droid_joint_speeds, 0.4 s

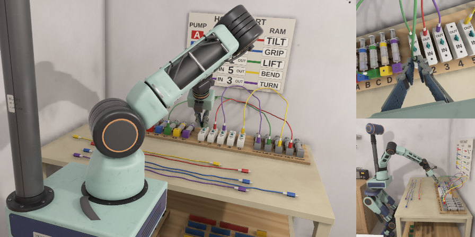R joints -127 -51 -118 104 -85 32 54, 675 -73 897, 58 1 -81, 0 -100 -1, 11. Torso joints 297. Camera -521 -281 1295, 92 24 -31, 28 -96 7

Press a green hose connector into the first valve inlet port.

[-0.02, -0.02, -0.04, 0.01, -0.07, -0.02, 0.06, 1.00, 0.000]
